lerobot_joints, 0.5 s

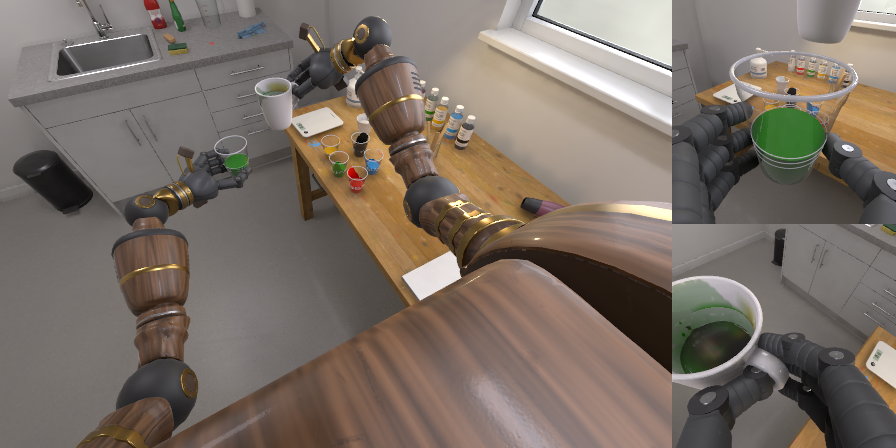R joints 50 19 73 50 -81 41, 798 -277 474, 63 50 -59, 71 -69 17, 0, tips 0 -7 143, 23 -11 141, 0 4 147, -23 0 146. L joints 33 -12 67 59 -59 19, 740 -73 348, 49 -85 -21, -87 -50 0, 52, tips 0 38 145, 23 -34 146, 0 -31 147, -23 -27 147. Torso joints 916. Camera 118 -35 851, 54 -28 -80, -47 -89 0
{"right_j1.pos": 49.5, "right_j2.pos": 18.8, "right_j3.pos": 72.7, "right_j4.pos": 49.8, "right_j5.pos": -80.8, "right_j6.pos": 40.8, "right_grip.pos": 0, "right_thumb_x.pos": 0.0, "right_thumb_y.pos": -6.9, "right_thumb_z.pos": 143.0, "right_index_x.pos": 23.0, "right_index_y.pos": -10.6, "right_index_z.pos": 140.7, "right_middle_x.pos": 0.0, "right_middle_y.pos": 4.5, "right_middle_z.pos": 147.5, "right_ring_x.pos": -23.0, "right_ring_y.pos": -0.3, "right_ring_z.pos": 145.5, "left_j1.pos": 32.6, "left_j2.pos": -12.3, "left_j3.pos": 66.7, "left_j4.pos": 59.0, "left_j5.pos": -59.0, "left_j6.pos": 19.3, "left_grip.pos": 41, "left_thumb_x.pos": 0.0, "left_thumb_y.pos": 38.5, "left_thumb_z.pos": 144.9, "left_index_x.pos": 23.0, "left_index_y.pos": -34.1, "left_index_z.pos": 146.4, "left_middle_x.pos": 0.0, "left_middle_y.pos": -30.8, "left_middle_z.pos": 146.8, "left_ring_x.pos": -23.0, "left_ring_y.pos": -26.9, "left_ring_z.pos": 146.6, "t1.pos": 915.7}

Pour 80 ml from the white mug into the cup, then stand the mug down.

{"right_j1.pos": 38.0, "right_j2.pos": 31.2, "right_j3.pos": 77.9, "right_j4.pos": 56.9, "right_j5.pos": -71.3, "right_j6.pos": 46.4, "right_grip.pos": 0, "right_thumb_x.pos": 0.0, "right_thumb_y.pos": 12.0, "right_thumb_z.pos": 132.5, "right_index_x.pos": 23.0, "right_index_y.pos": -13.6, "right_index_z.pos": 138.6, "right_middle_x.pos": 0.0, "right_middle_y.pos": -12.0, "right_middle_z.pos": 139.2, "right_ring_x.pos": -23.0, "right_ring_y.pos": -12.6, "right_ring_z.pos": 139.3, "left_j1.pos": 32.5, "left_j2.pos": -12.4, "left_j3.pos": 67.0, "left_j4.pos": 58.9, "left_j5.pos": -59.0, "left_j6.pos": 19.4, "left_grip.pos": 29, "left_thumb_x.pos": 0.0, "left_thumb_y.pos": 33.0, "left_thumb_z.pos": 144.1, "left_index_x.pos": 23.0, "left_index_y.pos": -31.6, "left_index_z.pos": 146.3, "left_middle_x.pos": 0.0, "left_middle_y.pos": -27.1, "left_middle_z.pos": 146.3, "left_ring_x.pos": -23.0, "left_ring_y.pos": -25.0, "left_ring_z.pos": 145.8, "t1.pos": 915.9}
